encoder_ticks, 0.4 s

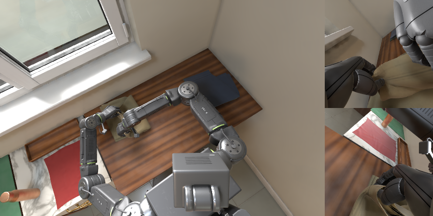R joints 82 12 -95 94 73 -55 15, 454 111 114, -4 -13 -99, 33 93 -13, 0, tips 12 42 100, 19 52 106, 4 53 106, -11 46 102, -23 46 92. L joints 50 32 -46 77 91 -62 -50, 590 98 115, 8 -26 -96, -29 92 -27, 0, tips 17 -43 100, 17 -55 106, 4 -46 103, -10 -45 102, -23 -46 92. Torso joints 707. Base. Camera 124 29 1068, 34 -17 -93, -56 -83 -5
2976,2185,965,3118,2882,1421,2222,0,12,42,100,19,52,106,4,53,106,-11,46,102,-23,46,92,2620,2412,1529,2926,3089,1338,1475,0,17,-43,100,17,-55,106,4,-46,103,-10,-45,102,-23,-46,92,707,0,0,2048

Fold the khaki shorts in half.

2962,2088,947,2993,2925,1382,2154,0,17,64,86,17,31,97,4,40,100,-11,45,102,-23,46,92,2565,2407,1592,2845,3186,1332,1301,0,18,-65,85,17,-31,96,4,-41,101,-10,-46,102,-23,-47,92,707,0,0,2048
